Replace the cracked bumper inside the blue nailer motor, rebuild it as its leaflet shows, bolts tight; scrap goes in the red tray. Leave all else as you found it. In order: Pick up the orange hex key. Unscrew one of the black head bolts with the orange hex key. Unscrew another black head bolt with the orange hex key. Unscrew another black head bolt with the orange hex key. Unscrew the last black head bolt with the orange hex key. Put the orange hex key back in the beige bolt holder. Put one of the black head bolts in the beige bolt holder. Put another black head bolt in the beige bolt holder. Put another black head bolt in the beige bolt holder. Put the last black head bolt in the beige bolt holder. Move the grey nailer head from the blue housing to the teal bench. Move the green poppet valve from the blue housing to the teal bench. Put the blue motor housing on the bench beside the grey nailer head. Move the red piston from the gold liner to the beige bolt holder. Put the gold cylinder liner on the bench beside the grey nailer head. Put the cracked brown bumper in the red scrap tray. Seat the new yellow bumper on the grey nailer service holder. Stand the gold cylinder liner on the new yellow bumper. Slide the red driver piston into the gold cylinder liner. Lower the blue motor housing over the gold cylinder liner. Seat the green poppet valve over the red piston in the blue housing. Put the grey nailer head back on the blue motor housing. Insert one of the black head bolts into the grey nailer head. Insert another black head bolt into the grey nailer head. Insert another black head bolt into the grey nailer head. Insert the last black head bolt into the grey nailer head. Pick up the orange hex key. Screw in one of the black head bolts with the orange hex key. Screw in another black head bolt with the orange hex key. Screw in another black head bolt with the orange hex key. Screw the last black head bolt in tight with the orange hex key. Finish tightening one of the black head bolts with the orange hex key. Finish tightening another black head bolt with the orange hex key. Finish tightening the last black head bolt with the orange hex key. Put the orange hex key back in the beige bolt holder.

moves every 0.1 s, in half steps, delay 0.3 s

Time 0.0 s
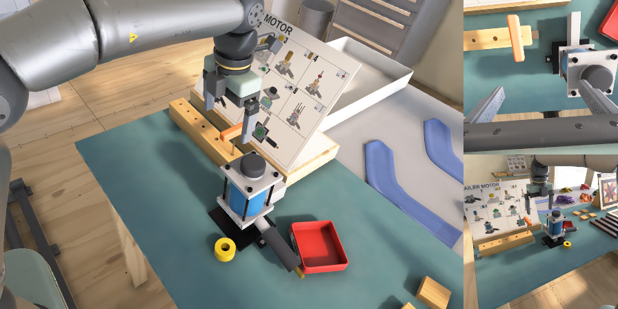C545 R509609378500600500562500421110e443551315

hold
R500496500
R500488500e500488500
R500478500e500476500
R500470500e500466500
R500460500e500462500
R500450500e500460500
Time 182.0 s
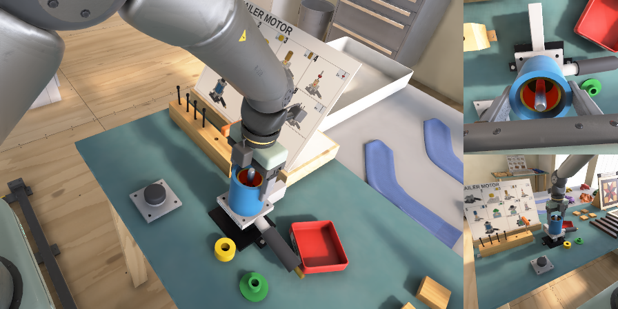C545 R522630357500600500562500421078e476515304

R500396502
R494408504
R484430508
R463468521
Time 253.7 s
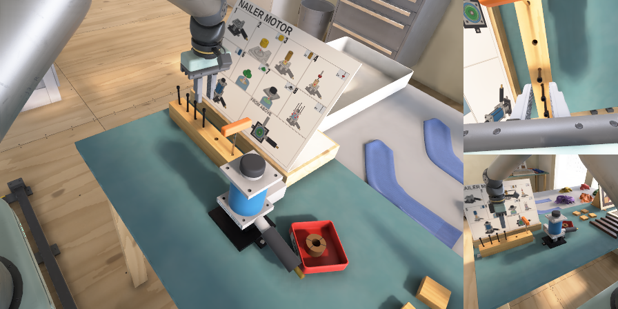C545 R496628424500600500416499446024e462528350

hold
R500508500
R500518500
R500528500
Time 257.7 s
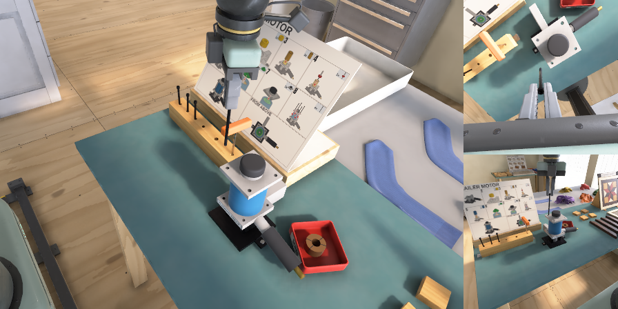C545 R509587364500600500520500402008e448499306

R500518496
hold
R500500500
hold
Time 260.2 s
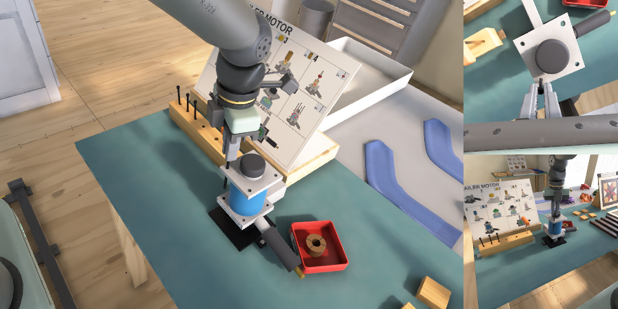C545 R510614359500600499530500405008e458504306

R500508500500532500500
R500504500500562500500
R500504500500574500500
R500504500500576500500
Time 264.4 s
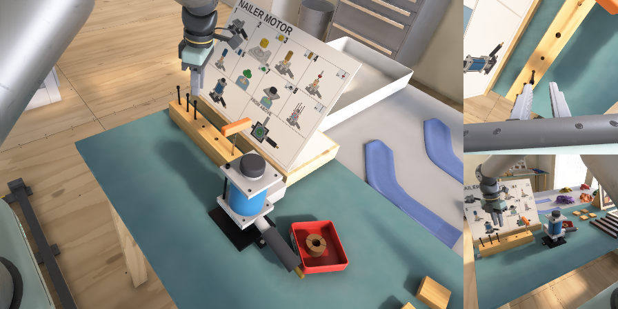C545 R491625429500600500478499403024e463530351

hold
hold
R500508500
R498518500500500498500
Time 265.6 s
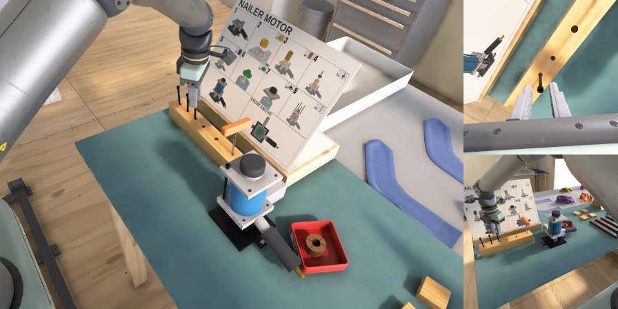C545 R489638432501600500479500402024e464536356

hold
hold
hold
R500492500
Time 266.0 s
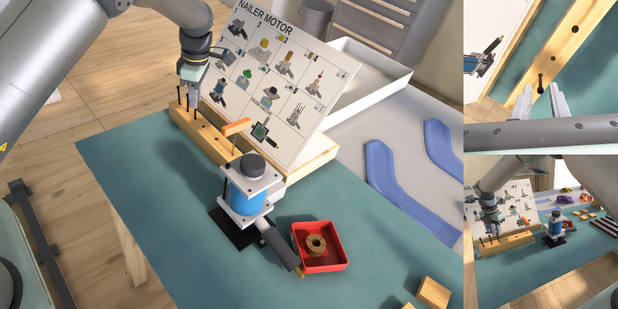C545 R489638432501600500479500402019e464537357

R502480500
R502458500
R502438498500500502500
R506420492
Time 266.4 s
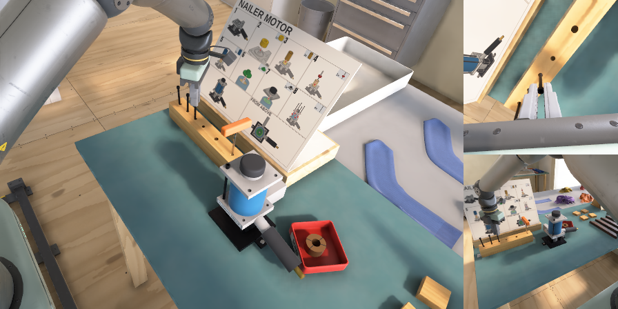C545 R489637432501600500479500402008e464536356

R511412480500496500500
R521418461500492500500
R534434437500488500500e509454442
R546446423500484500500
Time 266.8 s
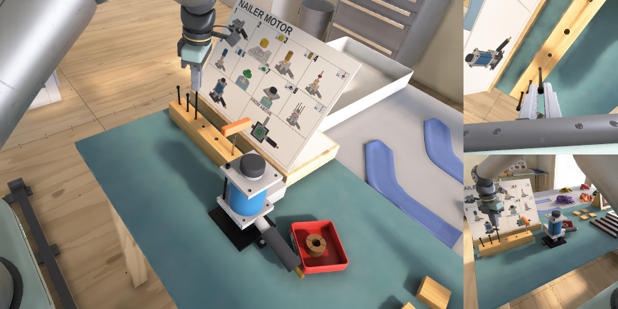C545 R491622431500600500480500402008e462531353

R548450417500484500500
R544452419498484502500
R546454419498482500500
R548456417500482500500
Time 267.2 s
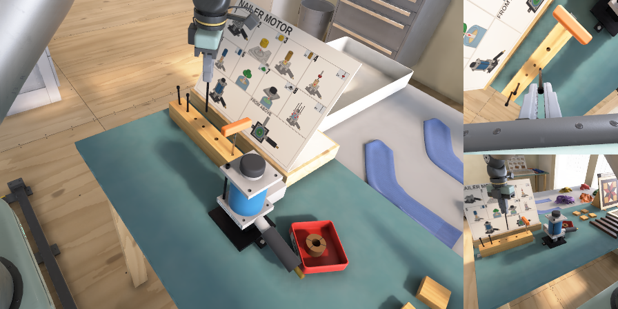C545 R499608417500600501490501401008e463521341

R548458415500484500500
R550462413498484500500
R550468413498484500500
R550468413500484500500e503484448
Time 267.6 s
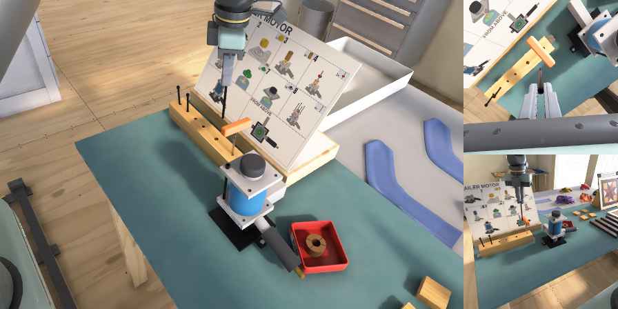C545 R509598399500600501503501400008e463513327

R550470413500482500500
R552472411500482500500
R550472413500484500500
R548482417498486500500
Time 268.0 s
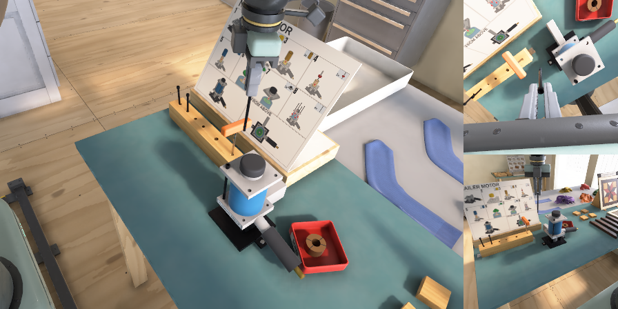C545 R520590379500600500515500401008e462508316

R542500427498486500500
R531516449500490500500
R515526474
R504522492
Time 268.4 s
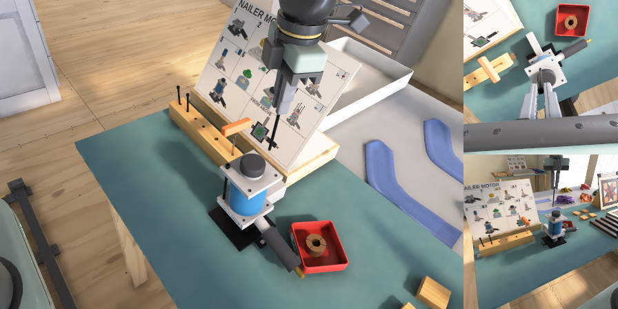C545 R531586361500600500527500404008e462506307

R500512500
hold
hold
hold
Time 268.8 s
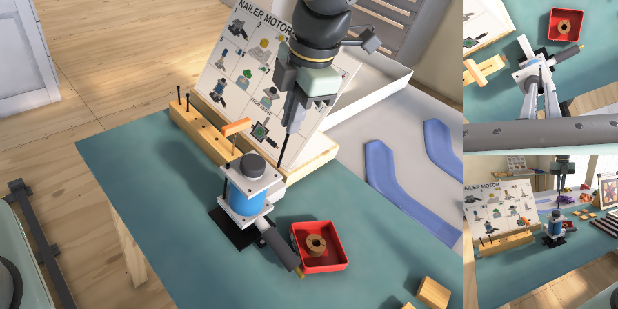C545 R534590356500600500530500405008e464507304

R500508500
R500516502498500500500
R500524502
R500526500
R500520500
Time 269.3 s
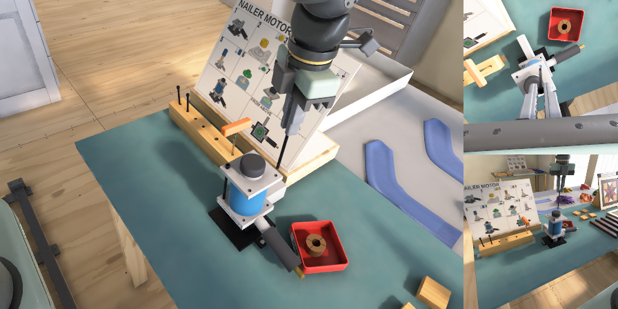C545 R534592356500600500530500405008e464507304

R500514500
R500508500
hold
hold
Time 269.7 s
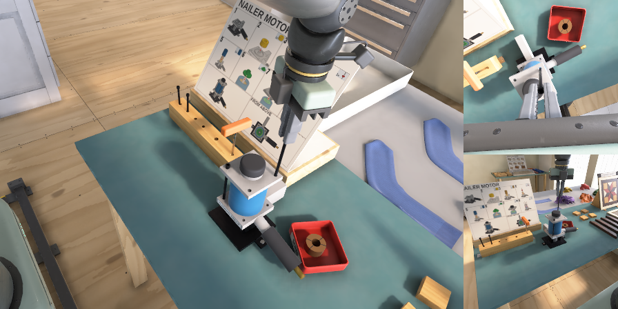C545 R534597356500600499530499405008e466508305

R498510500
R498524500
R500544502
R500562502
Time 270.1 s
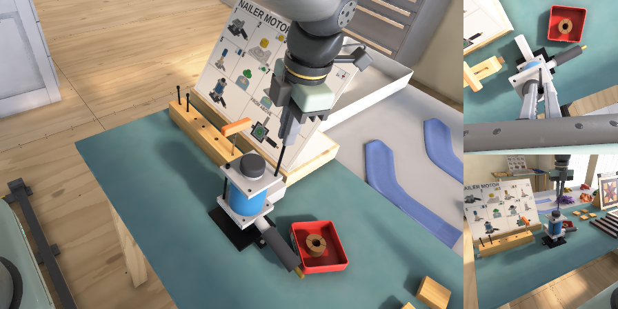C545 R534597356500600499530499405008e466508305

R500572500500500498500
R500570498e526520501
R500556500
R502540500
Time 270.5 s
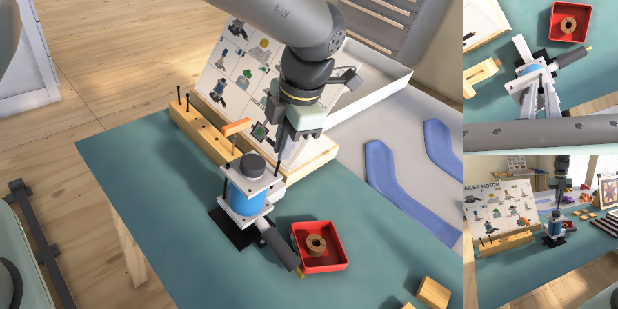C545 R534608356500600499530499405008e469510306

R500524502
R500516500500504500500
R500508498500532500500
R500502500500562500500
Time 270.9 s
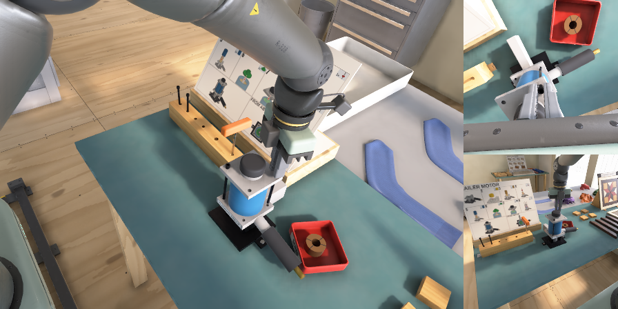C545 R534620356501600499530499405008e474514307

R500502500500574500500
R500502502500576500500
R500502502500578500500
R500502502500572500500
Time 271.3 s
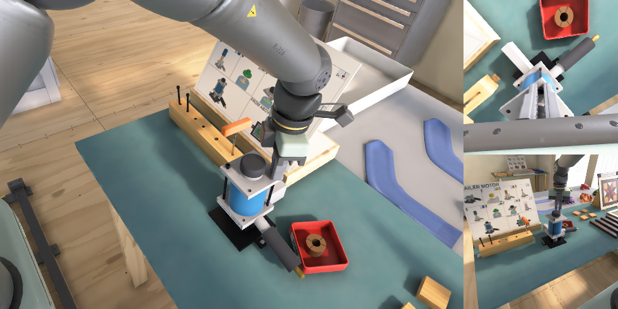C545 R534621356501600499500499400008e473514309

R500496500500544500500
R500490500500516500500
hold
hold
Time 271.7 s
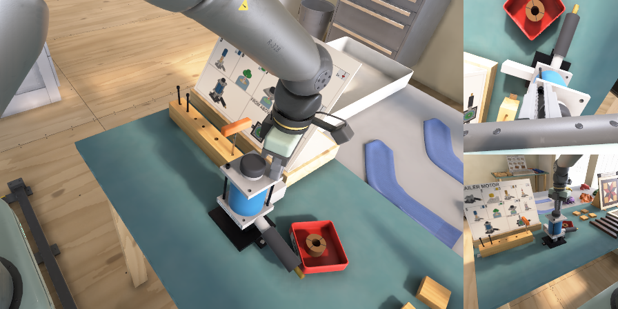C545 R534621356500600499450499414008e471513314

R498500500
hold
hold
hold
R500500500
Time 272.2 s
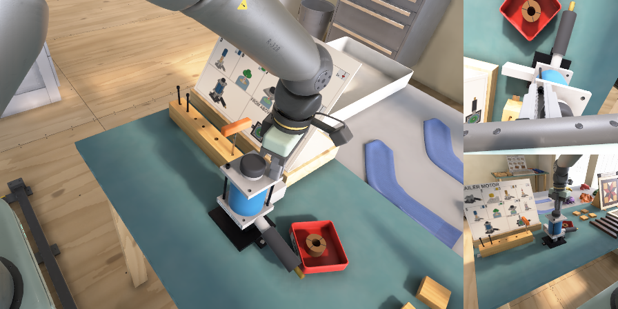C545 R534621356500600499447499415008e471513314

hold
hold
hold
R500500500500500500514
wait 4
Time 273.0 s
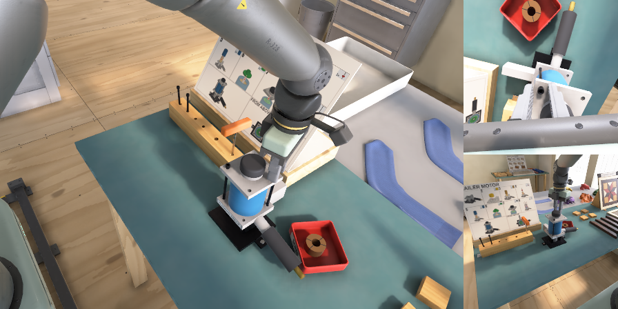C545 R534621356500600499447499415022e471513314

hold
R500482500
R500460502
R498440504500498500500
R492436510500490500500
R481456533500470500500
R467484557500450502500
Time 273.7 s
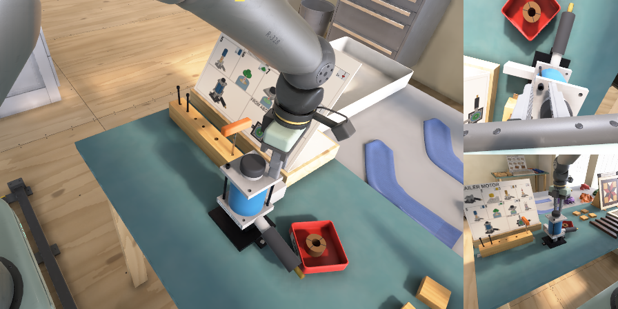C545 R534617356500600499447499415022e469512314

R458506575500432502500
R450516583500422500500
R446520589500418500500
R446522589500418502500
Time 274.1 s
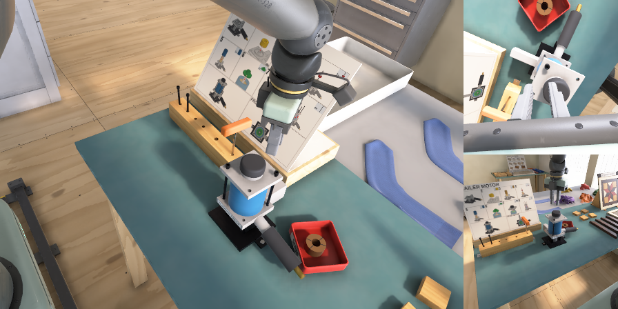C545 R530607363500600499466499406022e465510314

R448520589500418502500e519522528
R448520589502418500500
R448520587502418500500
R448520587500418500500
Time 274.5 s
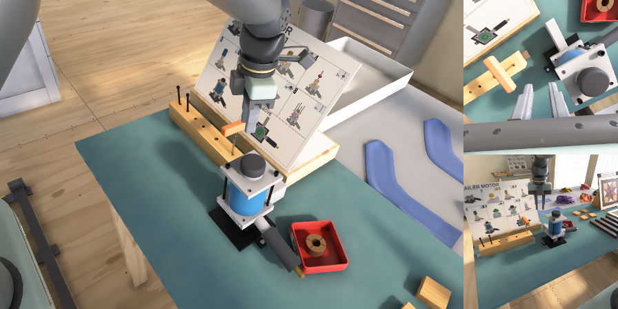C545 R519611382500600499527499404022e467512320

R448520587500420500500
R448520589500420502500
R448520589500418502500
R448520589502418500500
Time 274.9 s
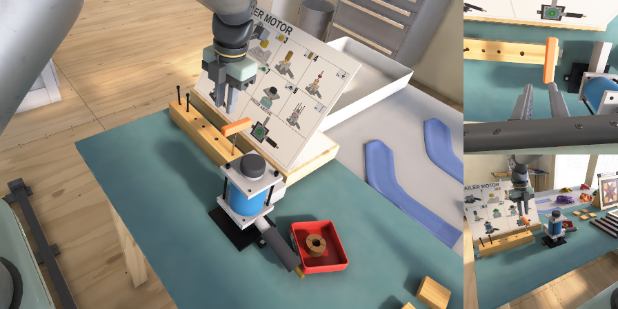C545 R507616401500600499579499438022e470518328

R448520589502418500500
R448520587502420500500e505556556
R454528577500428500500
R462532563500440500500
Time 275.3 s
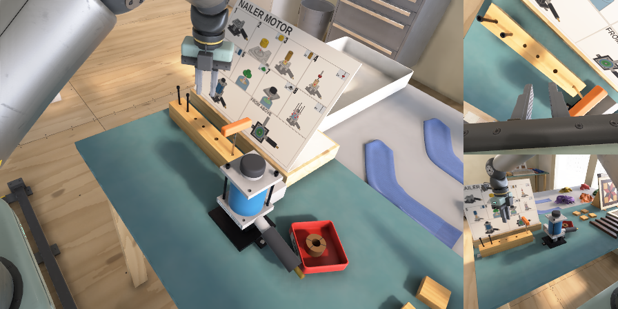C545 R495620421500600499600500496022e473528340

R477532539502462500500
R492528516
R500516502500498500500
R498508500500500500500
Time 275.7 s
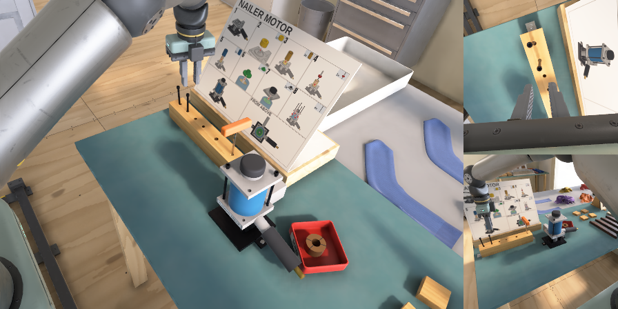C545 R485626437500600499588500548022e472540352

hold
hold
R502506500
R500516500
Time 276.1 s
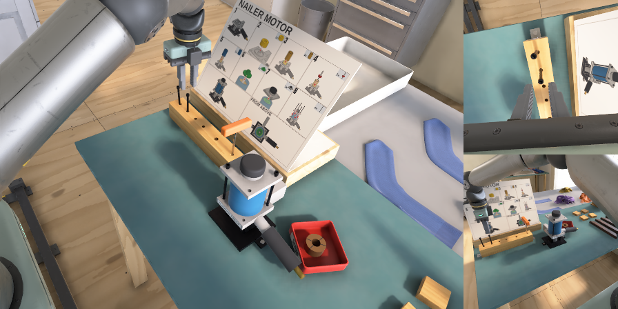C545 R484630440500600500584500554022e473543354

R500528500
R500534500
R500530500
R500520500
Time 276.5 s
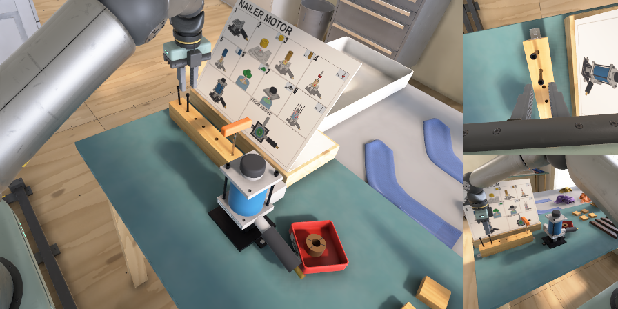C545 R484632439500600500584500554022e473544354

R500510500
hold
hold
R502500500500500500478
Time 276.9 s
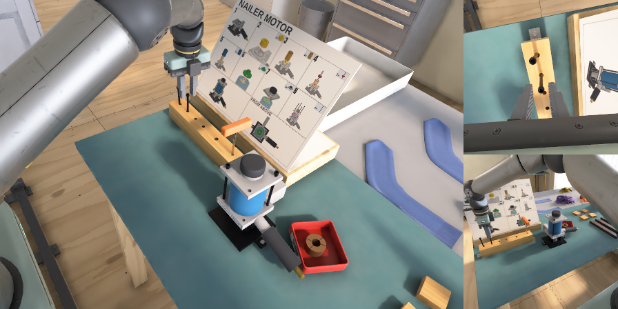C545 R484638439500600500584500554022e473546356

hold
R500500500
hold
R500498500
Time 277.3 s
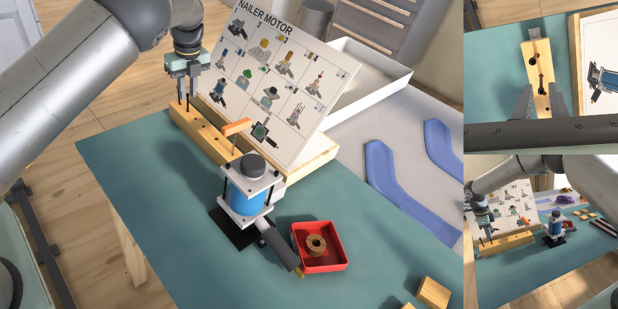C545 R484638440500600500584500554020e474546356

R500486500
R500470500
R500450500
R500432498
R504418490
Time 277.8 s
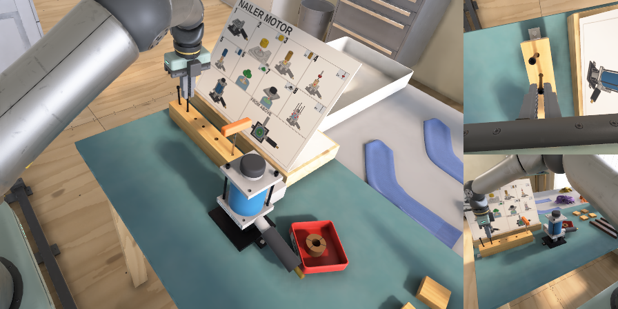C545 R484637440500600500584500554008e473546356

R509416476500502500500e501460466
R519432450500504500500
R530452423500506500500
R534460411500506502500
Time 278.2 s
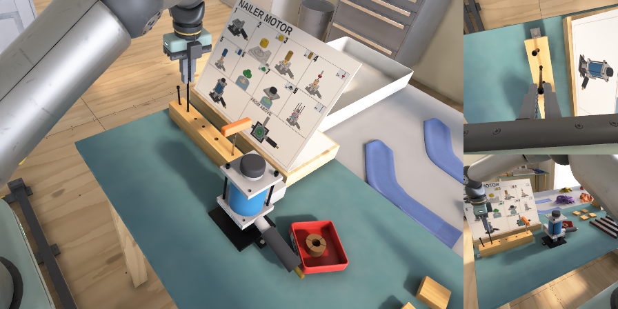C545 R484623439500600500584500554008e471539352

R534462411498508502500
R534462411498508500500
R534462411500506500500
R534462409500506500500
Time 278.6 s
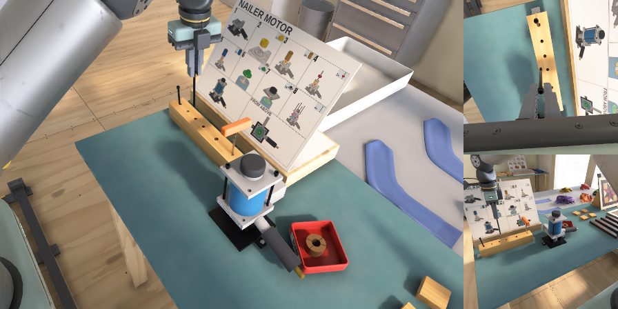C545 R490611424500600501586500551008e473527338

R534462411498508500500
R534462411498508500500e482464432
R534464409500508500500
R534464409500508502500
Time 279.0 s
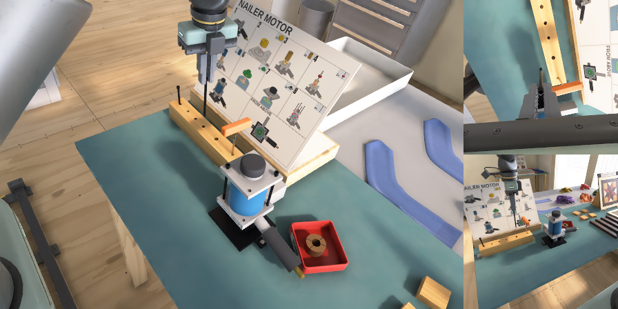C545 R498602404500600501589500546008e471516322

R534464411498506500500
R536464411498506500500
R534466409500508500500
R536468409500508500500
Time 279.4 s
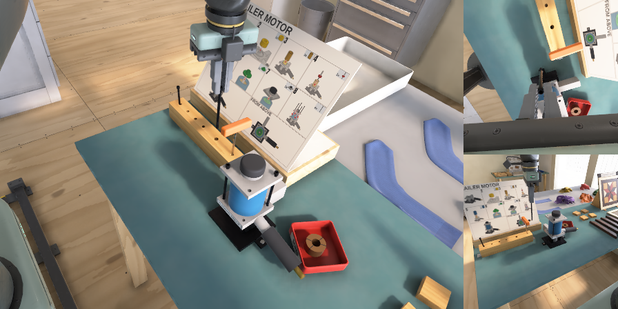C545 R505594384500600500592500540008e466508307

R536472409500506500500
R534476411498506500500
R530484417498506500500e481492468
R522508439500506500500
